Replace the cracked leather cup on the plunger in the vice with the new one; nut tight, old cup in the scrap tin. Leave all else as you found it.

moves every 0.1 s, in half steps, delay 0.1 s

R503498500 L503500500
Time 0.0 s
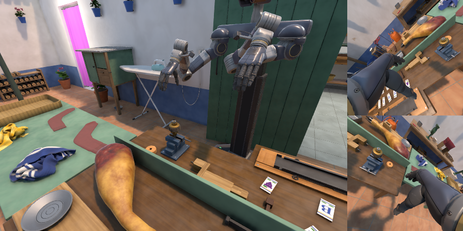C528 R493569483500600500432500427096t515488623i521606624m504606625r487607622l472604602e519570560 L566547410500600500568500573096t515512623i521394624m504394625r487393622l472396602e584542488

R503494500 L503496500
R503484500e499486498 L503486500e500486497
R504472499e502472499 L506472500e502472499
R506460500e502460499 L506460500e502462499
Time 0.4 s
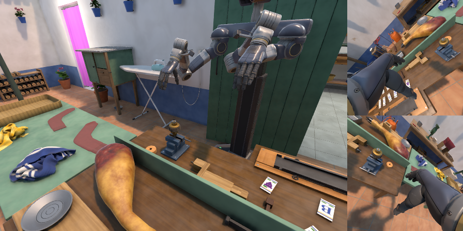C528 R493567483500600500432500427096t515488623i521606624m504606625r487607622l472604602e518568560 L566545410500600500568500573096t515512623i521394624m504394625r487393622l472396602e584540488

R504452502e499454498 L504452502e500456497
R503444500e493450495 L503444500e499450496
R503452500e496456495 L503452500e499454496
R503460500e500462497 L503460500e500462497
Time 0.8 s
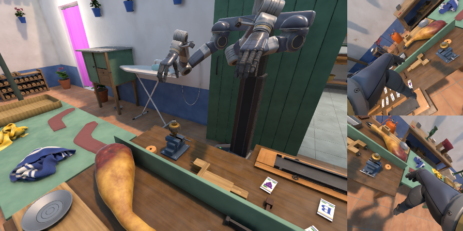C528 R493556483500600500432500427096t515488623i521606624m504606625r487607622l472604602e518558560 L566534411500600500568500573096t515512623i521394624m504394625r487393622l472396602e583530488

R503460500e502462499 L503462500e500462497
R503458500e500458500 L504460499e500460497
R503458500e500458500 L504460499e502460499
R503456500e499458498 L506458500e500458497
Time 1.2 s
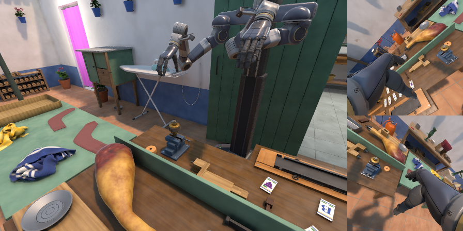C528 R493548483500600500432500427096t515488623i521606624m504606625r487607622l472604602e518550559 L566526410500600500568500573096t515512623i521394624m504394625r487393622l472396602e583522488

R503458500e500460497 L504458502e499460498
R503460500e502462499 L503460500e500460497
R503458500e500458500 L503458500e500458497
R506458500e500458500 L503458500e500458497
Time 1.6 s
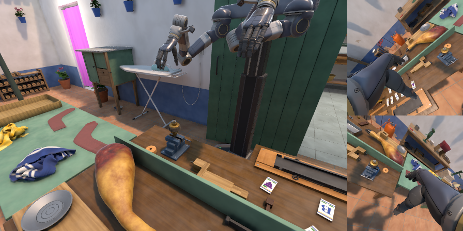C528 R493539483500600500432500427096t515488623i521606624m504606625r487607622l472604602e518541559 L566517410500600500568500573096t515512623i521394624m504394625r487393622l472396602e583513488

R506464500e503462500 L503464500e500462500
R503476500e504472502 L504476502e501472502
R503488500e503486500
L503498500
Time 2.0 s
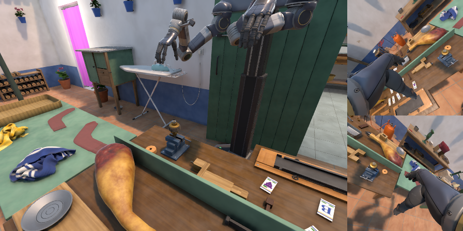C528 R493532483500600500432500427096t515488623i521606624m504606625r487607622l472604602e519533560 L567510411500600500568500573096t515512623i521394624m504394625r487393622l472396602e584505488

hold
hold
hold
hold
B504500501
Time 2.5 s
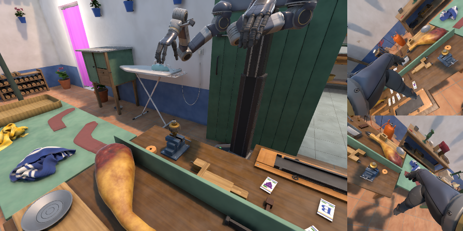C528 R493532483500600500432500427096t515488623i521606624m504606625r487607622l472604602e519532560 L566510410500600500568500573096t515512623i521394624m504394625r487393622l472396602e584504488

B511500503
B520500505
B528500507
L498504491 B535500508
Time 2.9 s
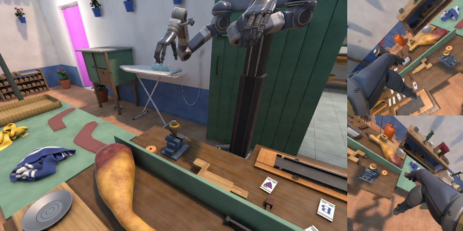C528 R491532479500600500432500426096t515488623i521606624m504606625r487607622l472604602e515532556 L565509408500600500568500574096t515512623i521394624m504394625r487393622l472396602e581504484

B541500510
B545500511
B548500512
B549500512
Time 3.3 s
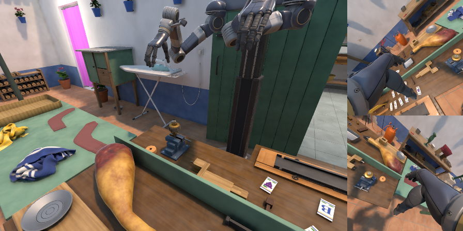C528 R480532461500600500435500424096t515488623i521606624m504606625r487607622l472604602e503532539 L556510391500600500565500576096t515512623i521394624m504394625r487393622l472396602e571504470

B549500512
B547500511
B544500510
B539500509
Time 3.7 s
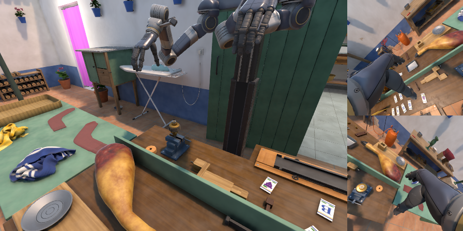C528 R469532440500600500437500422096t515488623i521606624m504606625r487607622l472604602e489532519 L547510373500600500563500578096t515512623i521394624m504394625r487393622l472396602e559504452

B533500508
B526500507
B519499505
B510499502
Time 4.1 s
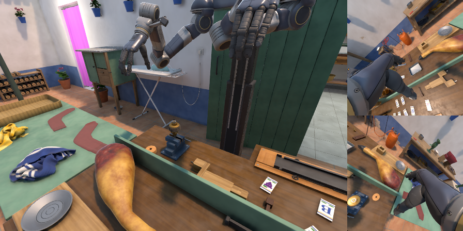C528 R461532424500600500439501421096t515488623i521606624m504606625r487607622l472604602e479532504 L541510359500600500561500580096t515512623i521394624m504394625r487393622l472396602e551504439

hold
hold
hold
hold
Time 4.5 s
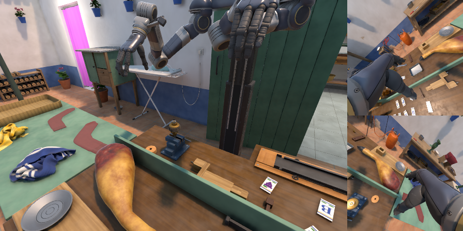C528 R460532422500600500440500420096t515488623i521606624m504606625r487607622l472604602e477532502 L540510358500600500560500580096t515512623i521394624m504394625r487393622l472396602e549504437

hold
hold
hold
hold
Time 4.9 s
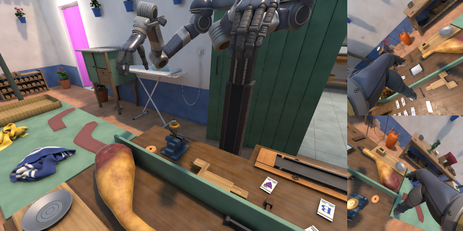C528 R460532422500600500440500420096t515488623i521606624m504606625r487607622l472604602e477532502 L540510358500600500560500580096t515512623i521394624m504394625r487393622l472396602e549504437

hold
Rm500499500
Ri498500500m500488501r500494501l500499500 L503500500
Ri496500500m500457488r500467498l502482507
